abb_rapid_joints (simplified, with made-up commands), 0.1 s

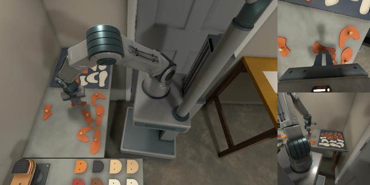R joints -46 43 -36 117 44 35 46, 487 126 866, 0 0 -100, -92 -39 0, 11. Torso joints 552. Base. Camera 159 539 1687, -1 -55 -84, -99 -11 8
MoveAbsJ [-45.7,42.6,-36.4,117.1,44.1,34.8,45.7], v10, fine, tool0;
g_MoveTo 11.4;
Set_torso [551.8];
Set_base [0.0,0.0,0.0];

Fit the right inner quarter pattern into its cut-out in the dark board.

MoveAbsJ [-41.3,41.5,-33.8,117.6,41.5,33.3,35.4], v200, fine, tool0;
g_MoveTo 0.0;
